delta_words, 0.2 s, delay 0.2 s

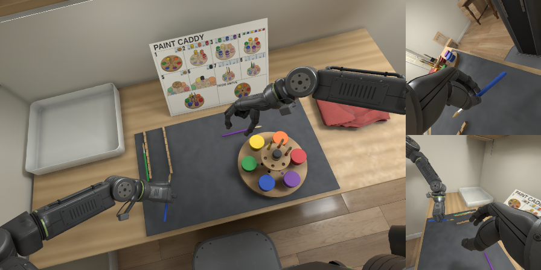R 40 607 279, -31 81 -49, -88 -5 47, 38, tips 13 14 105, 20 65 105, 5 65 105, -8 34 55, -18 33 50. L -198 825 131, 0 99 12, -100 -2 8, 5, tips 13 -30 104, 20 -47 105, 6 -47 105, -8 -35 50, -18 -34 45. Base. Camera 894, -8 91 40, 100 9 0

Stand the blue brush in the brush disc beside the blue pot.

R right 1 up 1 away 1 tipaway 0 close 1t500501499m500501500r500500500l500500500 L right 70 up 51 away 32 tipaway 18 cw 6 close 5t501494498i499502499m499504498r500500500l500500500 B500500500
